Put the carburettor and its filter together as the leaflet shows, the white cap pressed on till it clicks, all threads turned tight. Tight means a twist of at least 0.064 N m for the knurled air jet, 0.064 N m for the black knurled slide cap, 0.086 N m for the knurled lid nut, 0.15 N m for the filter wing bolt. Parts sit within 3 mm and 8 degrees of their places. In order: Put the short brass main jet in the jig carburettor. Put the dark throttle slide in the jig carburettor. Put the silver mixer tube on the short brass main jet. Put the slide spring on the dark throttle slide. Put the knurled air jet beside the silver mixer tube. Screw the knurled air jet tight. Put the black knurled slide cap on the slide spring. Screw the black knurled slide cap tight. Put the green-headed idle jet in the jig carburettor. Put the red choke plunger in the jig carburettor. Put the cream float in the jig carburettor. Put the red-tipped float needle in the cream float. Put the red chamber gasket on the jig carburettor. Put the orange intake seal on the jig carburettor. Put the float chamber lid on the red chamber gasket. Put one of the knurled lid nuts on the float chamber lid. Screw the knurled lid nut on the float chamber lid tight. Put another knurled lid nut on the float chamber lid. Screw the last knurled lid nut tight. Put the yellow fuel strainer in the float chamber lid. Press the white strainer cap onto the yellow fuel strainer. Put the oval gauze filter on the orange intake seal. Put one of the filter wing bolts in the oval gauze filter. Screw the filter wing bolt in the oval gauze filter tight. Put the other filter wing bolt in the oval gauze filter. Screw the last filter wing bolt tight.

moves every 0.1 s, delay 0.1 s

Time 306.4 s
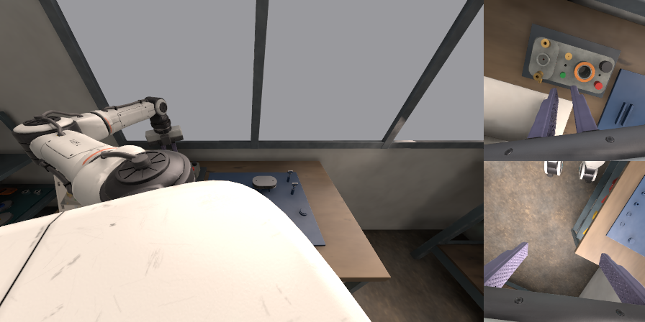C538 R587545260500600500466500594128e572490188 L427619393500600501590500544029e408544321 E570538

L550504490499483499500
L550504490500483500500
L550505490500483500500e510504515
L549506490500482499500
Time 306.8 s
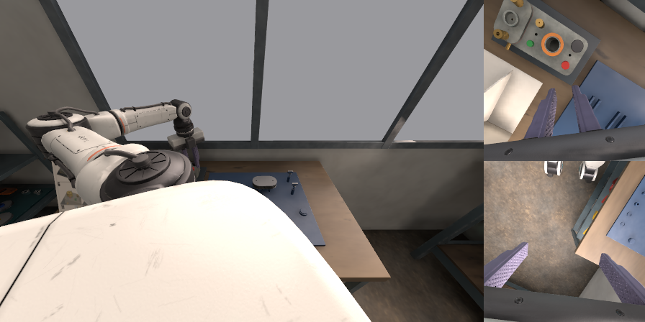C538 R587545260500600500466500594128e572490188 L450621388499600500576500565029e410543325 E570538

L549507490500482499500
L549508490499483499500
L550508490500482499500
L550509490500482500500e522503523
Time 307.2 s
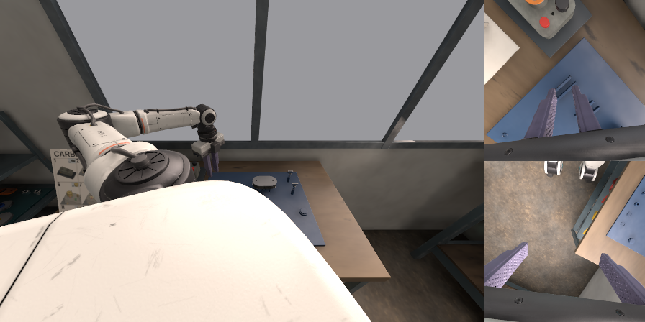C538 R587545260500600500466500594128e572490188 L472624384500600500556500583029e417544334 E570538

L548511490500482500500e527503525
L547513491500482499500e529500524
L542515492500484499500e530500522
L535516493500486499500
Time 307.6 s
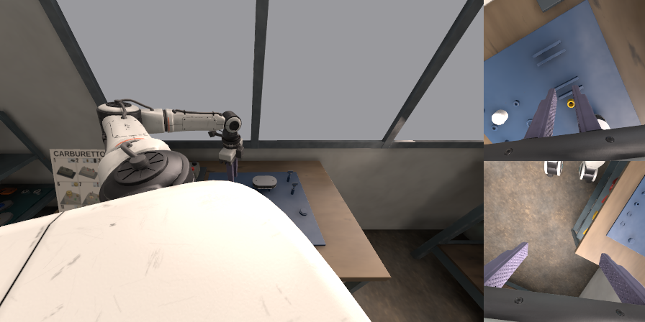C538 R587545260500600500466500594128e572490188 L494629379499600500531500595029e429544345 E570538

L521516496500491499500
L508513498500496500500
L502507500
hold
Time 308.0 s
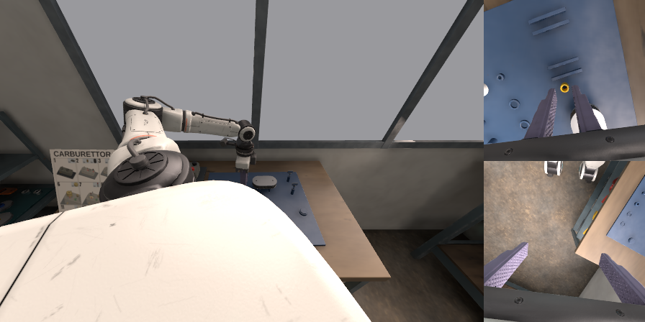C538 R587545260500600500466500594128e572490188 L504635377499600500517500599029e438544351 E570538

hold
hold
L500504500
L500510500
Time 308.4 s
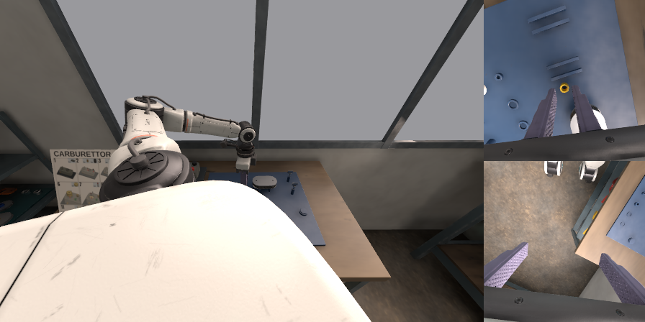C538 R587545260500600500466500594128e572490188 L504636377500600500517500599029e438544351 E570538

L500514500
L500514500
L500511500
L500507500
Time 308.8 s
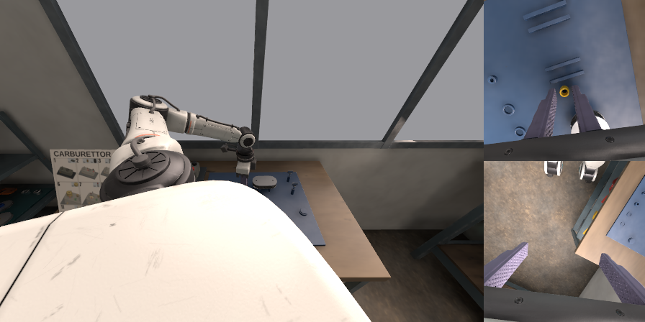C538 R587545260500600500466500594128e572490188 L504642377500600500517500599029e440543352 E570538

hold
L500501500
L500500500500500500497
L500500500500500500496
hold
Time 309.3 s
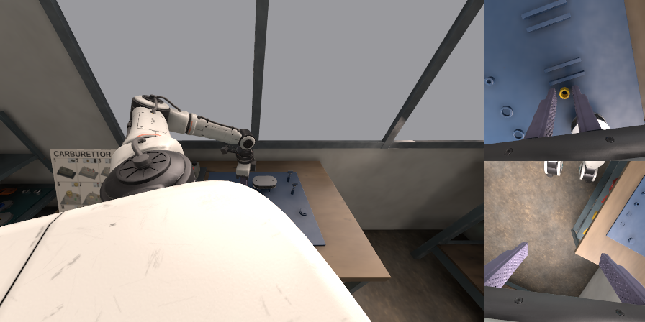C538 R587545260500600500466500594128e572490188 L504643377500600500517500599029e441543353 E570538

L500500500500500500497
hold
L500500500500500500497
hold
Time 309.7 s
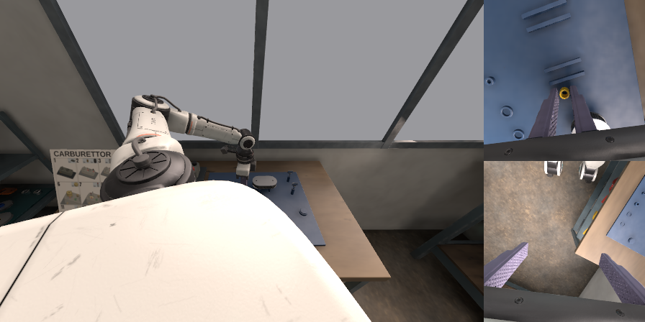C538 R587545260500600500466500594128e572490188 L504643377500600500517500599022e441543353 E570538

L500500500500500500497
hold
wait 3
L500494501
L497487501500498500500
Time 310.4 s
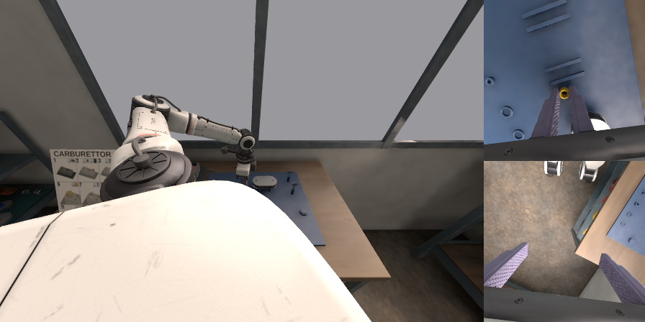C538 R587545260500600500466500594128e572490188 L504643377500600500517500599017e441543353 E570538

L487479503500493500500
L475474507500487500500
L464475510500483500500e470505480
L457479513500481500500e469506477
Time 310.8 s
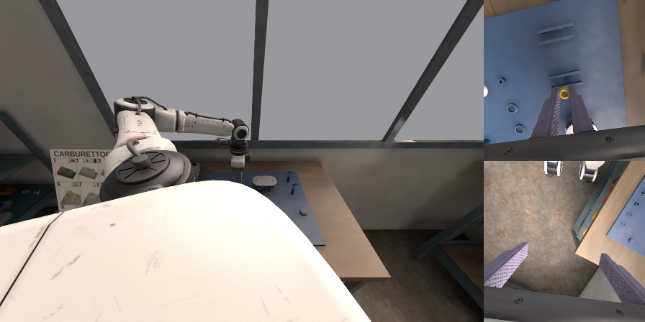C538 R587545260500600500466500594128e572490188 L496633379500600500503500600017e434543348 E570538

L454483514499480500500
L452486514499480500500
L451488514500480500500
L451489514500481501500e481502479
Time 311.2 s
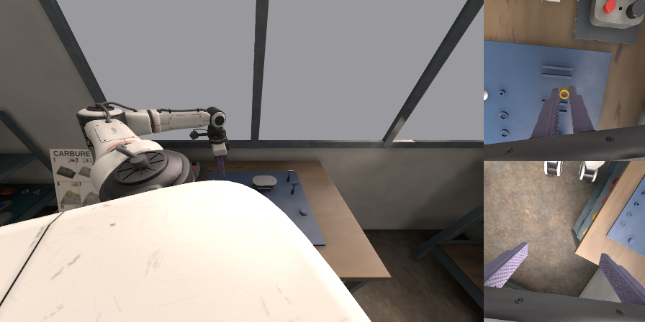C538 R587545260500600500466500594128e572490188 L475625386501600500472500596017e421544338 E570538

L451490513500481501500
L451492514500481500500
L451493514500481500500
L451494515500481501500
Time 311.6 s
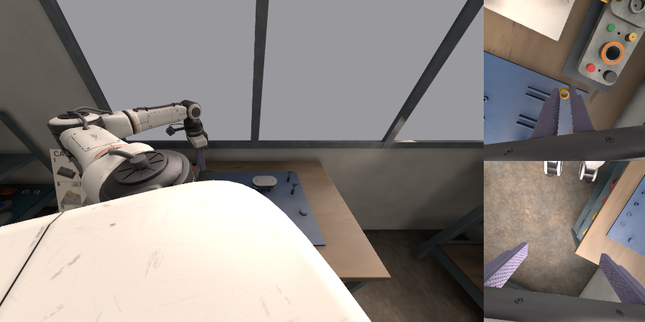C538 R587545260500600500466500594128e572490188 L453621392501600500445501584017e413545330 E570538

L450495515500481501500e495502492
L450496514500481501500
L450497514501481501500
L452499514501481501500
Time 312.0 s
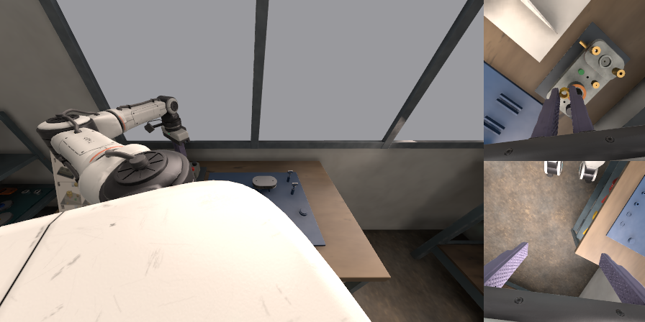C538 R587545260500600500466500594128e572490188 L431619398501600499423501564017e411545327 E570538

L455502513500483501500
L461505512500486501500
L476508508501490501500
L490510504501495501500
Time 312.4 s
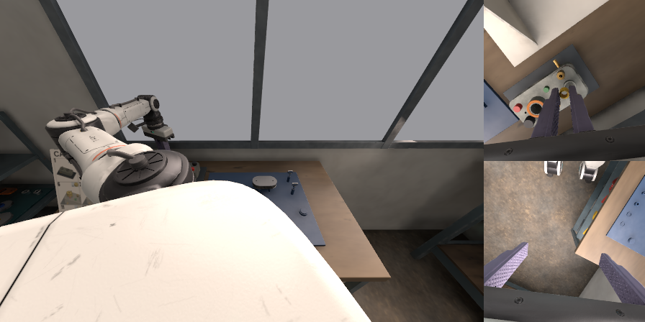C538 R587545260500600500466500594128e572490187 L412621404501600499410501543017e413545329 E570538

L497507502
hold
hold
hold
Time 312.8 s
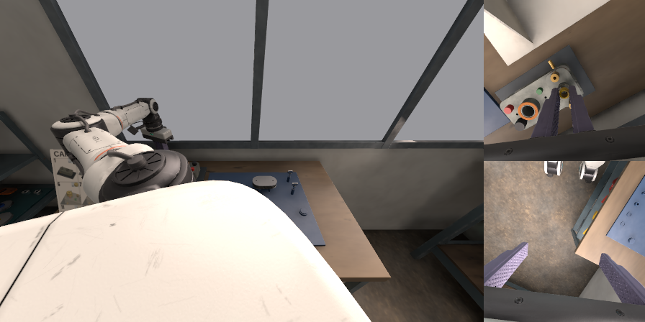C538 R587545260500600500466500594128e572490188 L411623404500600500409500540017e414547330 E570538

L500503500
L500505500
L500506500
L500505500
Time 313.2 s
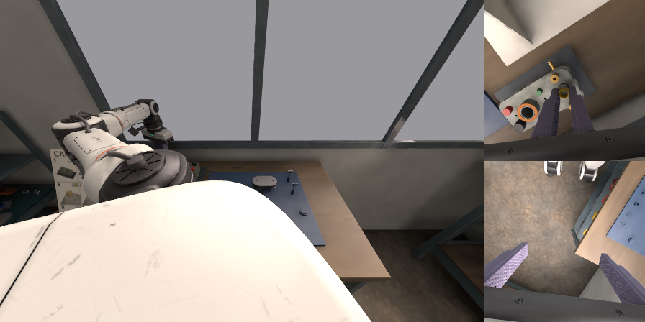C538 R587545260500600500466500594128e572490188 L411624404500600500409500540017e414547330 E570538

L500505500
L500505500
hold
hold
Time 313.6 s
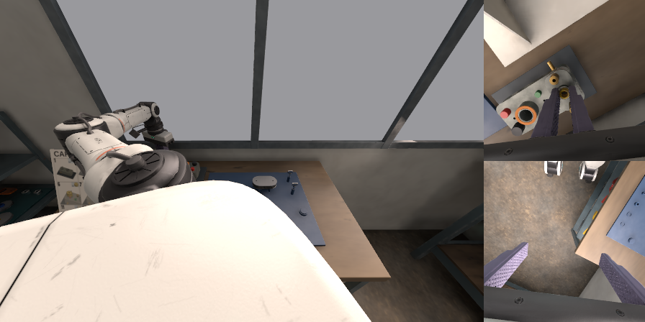C538 R587545260500600500466500594128e572490188 L411627404500600500409500541017e414548330 E570538

hold
L500500500500500500507
hold
hold
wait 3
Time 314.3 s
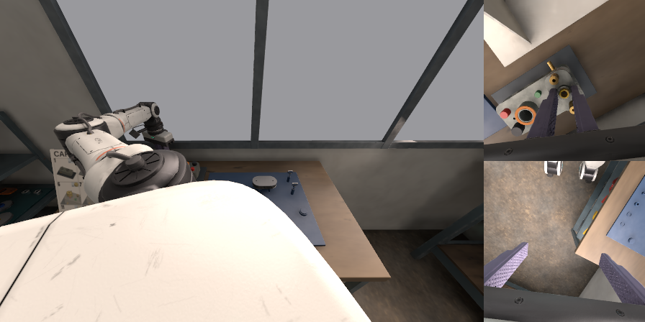C538 R587545260500600500466500594128e572490188 L411627404500600500409500541024e414548330 E570538

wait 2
L500493500
L500485500
L500475499
L500469500
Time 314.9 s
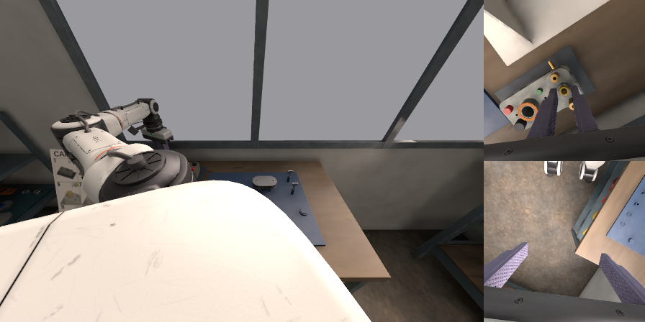C538 R587545260500600500466500594128e572490188 L411622404500600500409500541024e414547330 E570538

L500473500
L500482500
L500492500
hold
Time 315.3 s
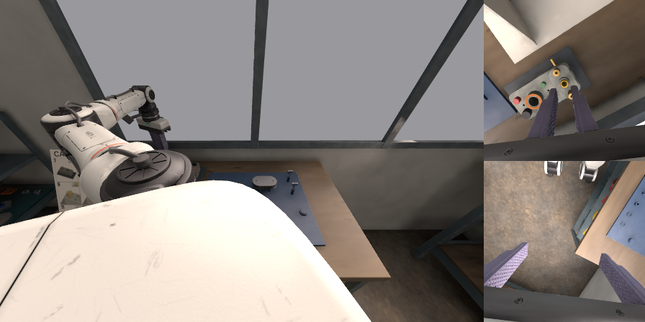C538 R587545260500600500466500594128e572490188 L411612404500600500409500540024e413542329 E570538

hold
B500500501
B500500511
B500500528
R499500501 L498500499 B500500543
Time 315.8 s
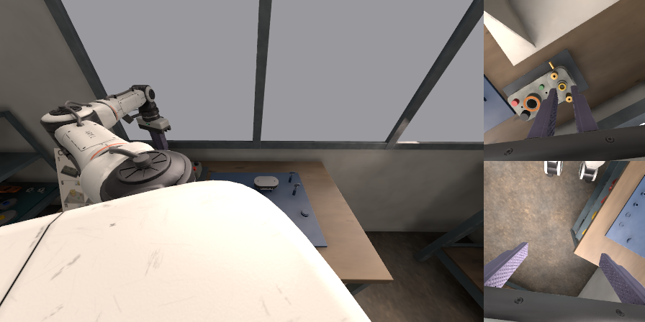C538 R587545260500600500466500594128e571490187 L411612405500600500409500541024e414542330 E570538

B500500549
L499500500 B500500545
B500500531
hold
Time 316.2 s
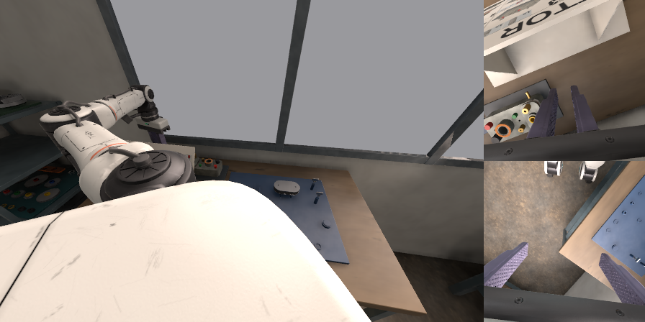C538 R587545260500600500466500594128e571490187 L411612404500600500409500540024e414542330 E570538

R501500499 L502500501
hold
hold
hold
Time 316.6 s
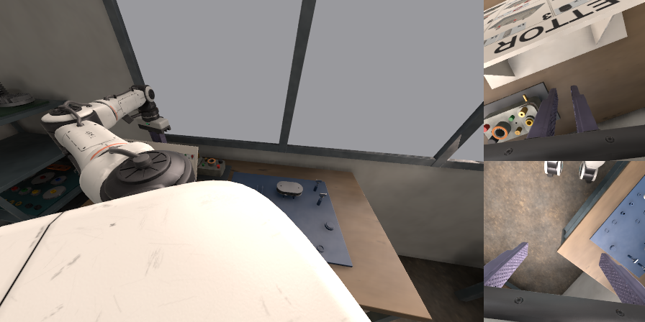C538 R587545260500600500466500594128e572490188 L411612405500600500409500541024e413542329 E570538

L505497501
L513493502500500500518
L527493503
L540495503
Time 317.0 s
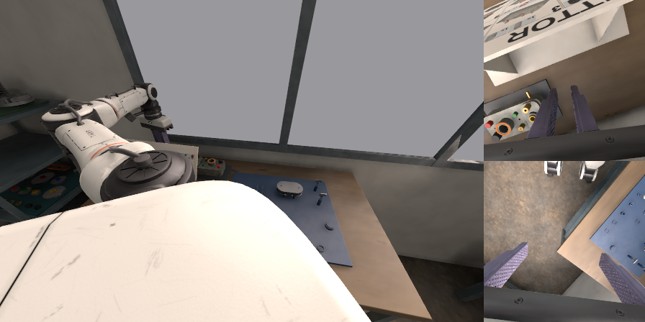C538 R587545260500600500466500594128e572490188 L415610405500600500409500540024e413541330 E570538

L548497502
L552498500
L554500498
L554502495
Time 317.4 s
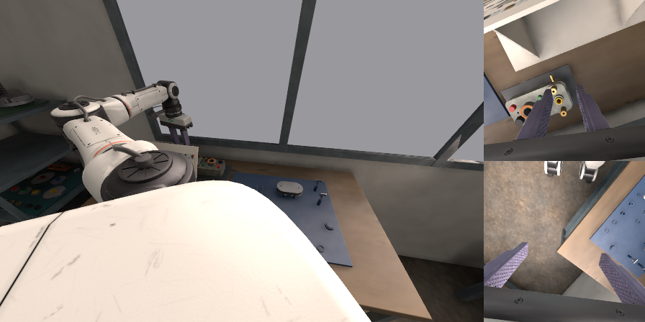C538 R587545260500600500466500594128e572490188 L437609405499600500409499540042e416540333 E570538

L553503491
L552503488
L551504484e508502509
L550505480e508503509
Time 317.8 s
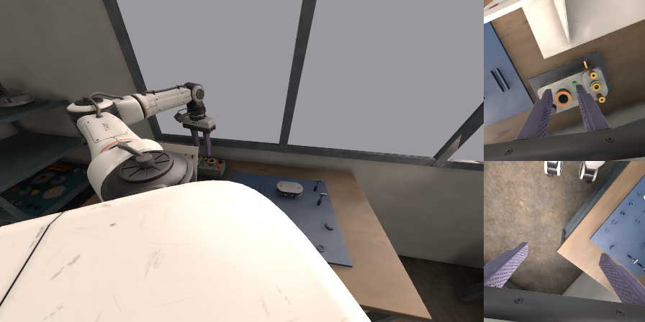C538 R587545260500600500466500594128e572490188 L461610401499600500409499540042e420540337 E570538

L548506476e508502509
L545507472e508501508
L542507468e507500507
L538508464e507500507
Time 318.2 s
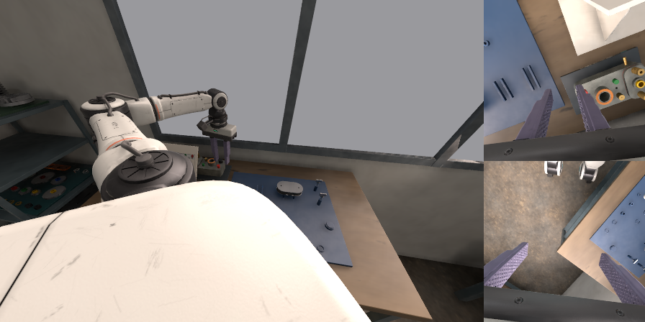C538 R587545260500600500466500594128e572490188 L482613389499600500409499541042e424541341 E570538

L535509460e506500506
L531510458e507500506
L528511456e507500507
L525511454e508500507
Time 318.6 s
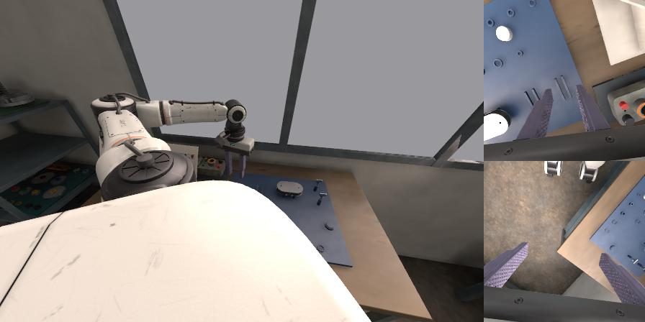C538 R587545260500600500466500594128e572490188 L497617371499600501409499541042e427540344 E570538

L522512452e509500508
L519513452e511500509
L516515451e514500511
L513518452499499500500e518500512
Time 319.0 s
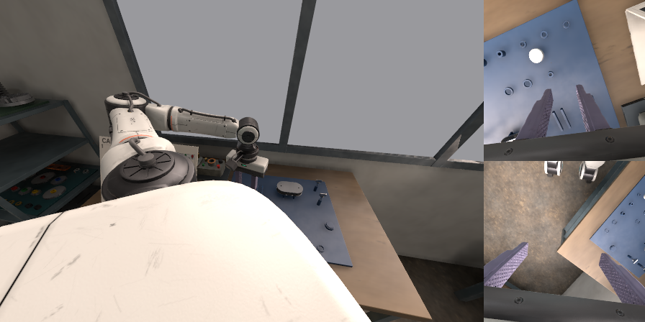C538 R587545260500600500466500594128e572490188 L506623350499600501409499541042e432540347 E570538

L511521457e521501513
L508523464e522502512
L504520478e516502508
L501515492
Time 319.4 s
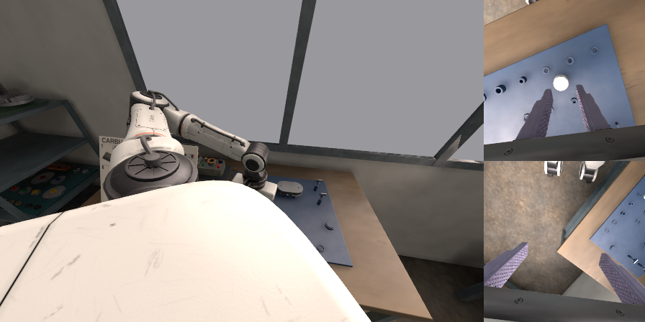C538 R587545260500600500466500594128e572490188 L510632332499600500408499540042e441541353 E570538

L500508499
hold
hold
L501506500
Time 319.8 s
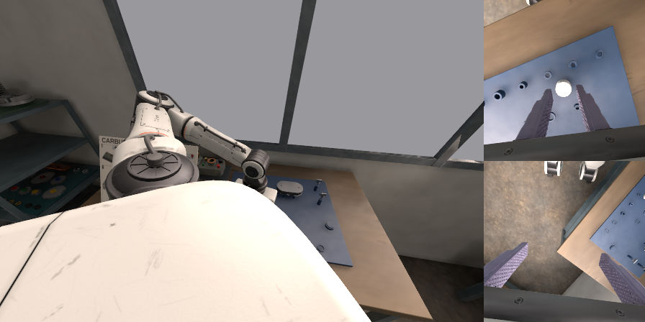C538 R587545260500600500466500594128e572490188 L510635331499600500408499540042e444541354 E570538

L501512500500500499500
L501515500
L501515501
L501513501
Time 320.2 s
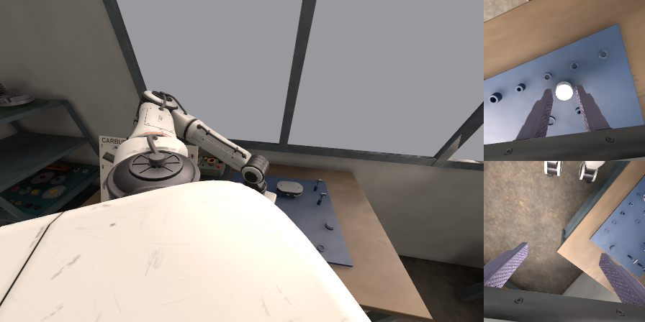C538 R587545260500600500466500594128e572490188 L510640331500600500408500540042e445541355 E570538

L500509500
hold
hold
hold
L501500500500500500460
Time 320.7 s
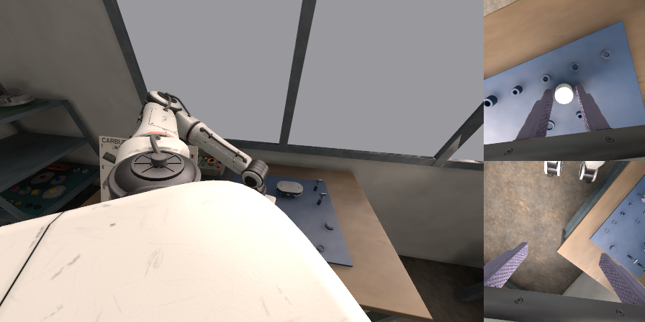C538 R587545260500600500466500594128e572490188 L510643331500600500408500540042e448542355 E570538

L500500500500500500460
L500500500500500500460
hold
L500500500500500500469
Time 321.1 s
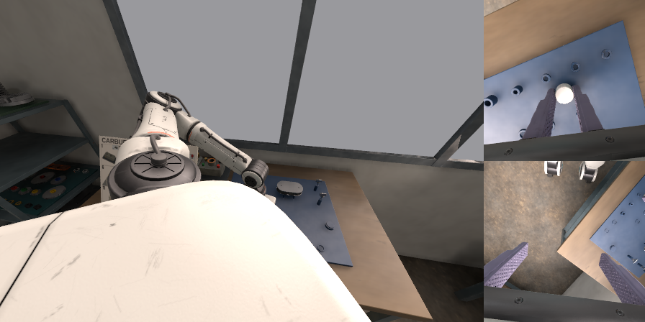C538 R587545260500600500466500594128e572490188 L510643331500600500408500540031e448542355 E570538

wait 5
L500494501
L501486504
L505480516
L508477530
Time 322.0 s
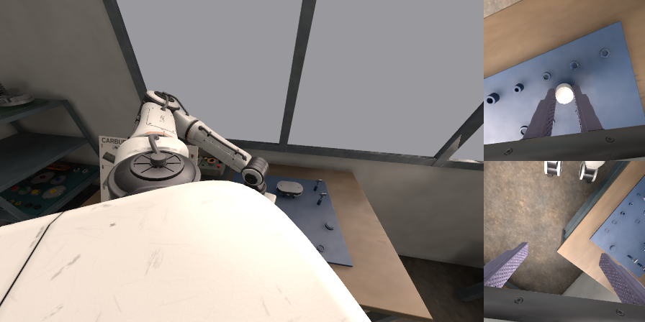C538 R587545260500600500466500594128e572490188 L511640332501600500408500540031e446541355 E570538

L510477541
L510480547
L508484551
L506486552
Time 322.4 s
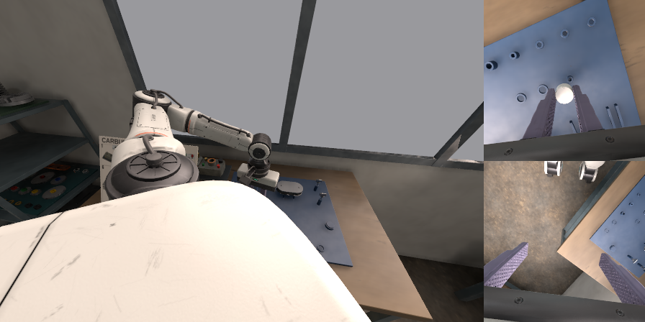C538 R587545260500600500466500594128e572490188 L515630349500600499408501540031e443540353 E570538

L504487552
L500487552
L495488552
L490489552
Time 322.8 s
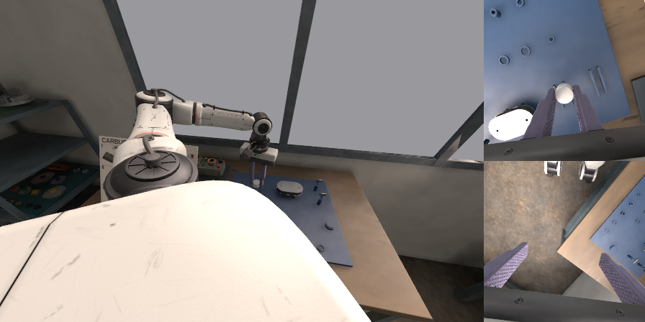C538 R587545260500600500466500594128e572490188 L516624372500600499408501540031e445540354 E570538

L483490550
L478491547
Re501500500 L470491543e497503499
L464492539501501501500
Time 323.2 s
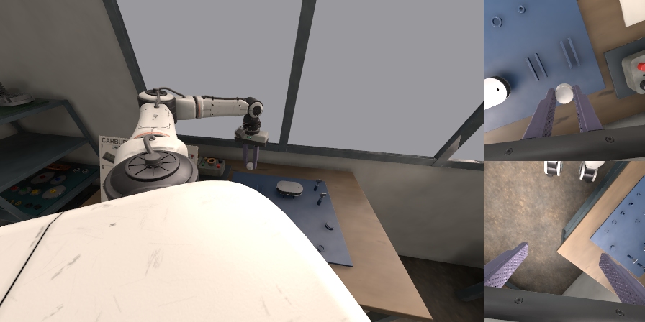C538 R587545260500600500466500594128e572490188 L510620394501600499408501540031e447540355 E570538

L458493532
L453495526
L451496520
L449497515
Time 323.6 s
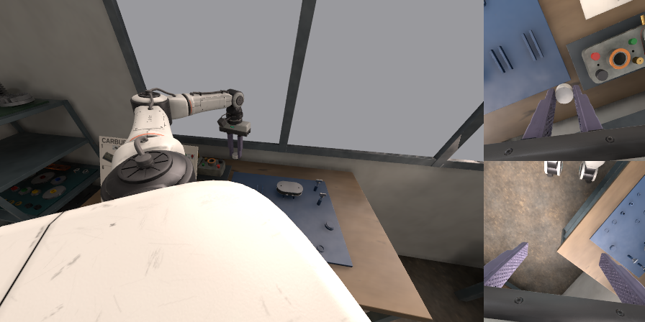C538 R587545260500600500466500594128e572490188 L492617409500600499409500541031e442541353 E570538

Re500499500 L447498511e479503488
L446499507
L446500503
L446501501
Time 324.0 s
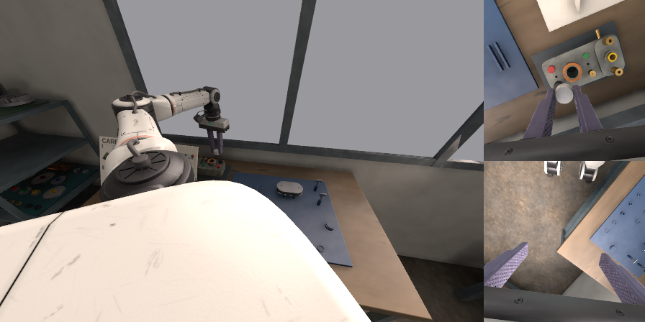C538 R587545260500600500466500594128e572490188 L468616414500600500409500541031e433542348 E570538

L451503499
L457505498
L472508498
L487510499
